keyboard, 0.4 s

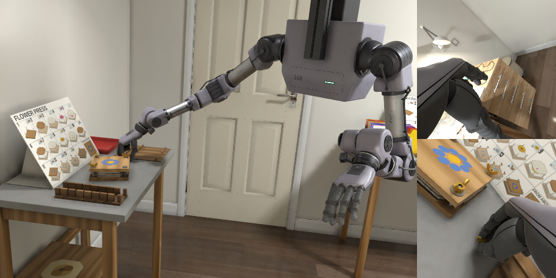R -329 591 1647, 0 100 0, -95 0 -32, 6, tips 14 36 125, 21 57 126, 5 57 125, -11 40 59, -27 37 54. L 357 426 859, -5 96 -29, 76 22 61, 96, tips 15 12 123, 26 -105 124, 5 -106 125, -16 -106 122, -40 -102 103. Base. Camera 606, 2 28 96, 100 -6 0

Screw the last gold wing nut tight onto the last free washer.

R> d2 r33 s10 e1 x6 thumb 1 2 0 index 0 -1 0 ring 0 1 -1 little 0 1 -2
